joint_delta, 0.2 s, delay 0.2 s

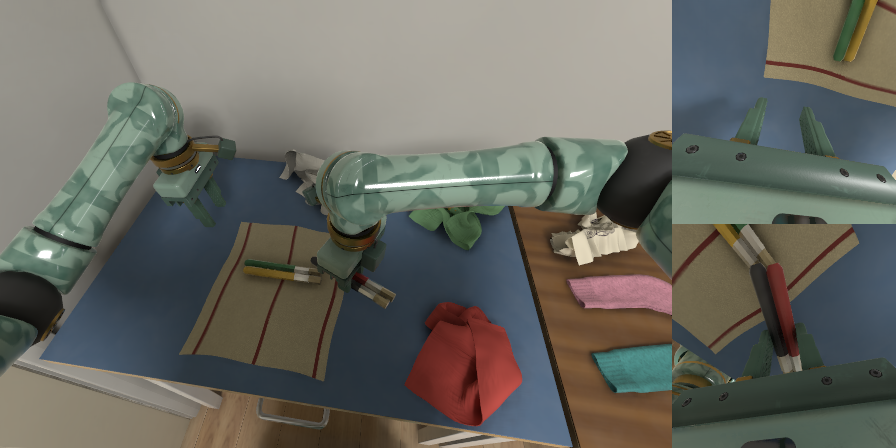R joints 89 17 -96 106 109 -102 66, 412 -24 850, -1 -1 -100, 82 -57 0, 29. L joints 55 27 -31 85 106 -141 -15, 551 238 854, -2 -14 -99, -99 16 0, 42. Torso joints 279. Base. Head 0 52. Camera 166 0 1306, 62 0 -79, 0 -100 0

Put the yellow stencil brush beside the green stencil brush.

R485388526360505483333497 B500500500 E500500
